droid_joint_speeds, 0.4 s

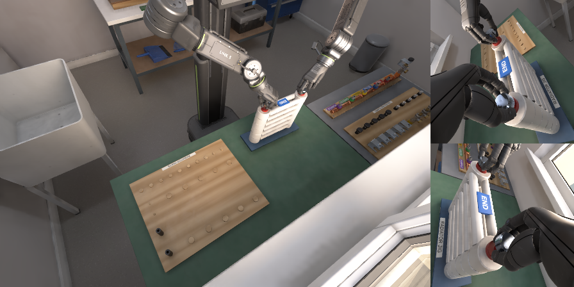R joints 90 42 -124 105 57 -24 35, 496 -104 1031, -1 -1 -100, 64 77 -1, 7, tips 12 29 103, 20 50 104, 5 48 104, -8 36 47, -18 35 43. L joints 88 39 -119 93 114 -27 -43, 500 97 1033, 0 0 -100, -22 98 0, 22, tips 15 -26 104, 19 -60 105, 5 -62 105, -9 -35 48, -18 -34 43. Torso joints 927. Base. Camera 885 -583 1642, -46 29 -84, 51 86 2

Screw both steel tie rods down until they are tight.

[-0.57, -0.11, 0.64, 0.24, -0.90, -1.51, 1.84, 1.00, 0.001, 0.003, -0.001, -0.002, -0.003, -0.001, 0.000, -0.004, -0.002, 0.000, 0.000, 0.000, 0.000, 0.000, 0.000, -0.34, -0.37, 0.55, -0.82, 0.38, -1.41, -1.83, 0.91, -0.003, -0.003, -0.003, 0.000, 0.000, 0.000, -0.001, -0.003, 0.002, 0.001, -0.002, -0.002, 0.000, 0.000, 0.000, 0.003, 0.000, 0.000, 0.000]
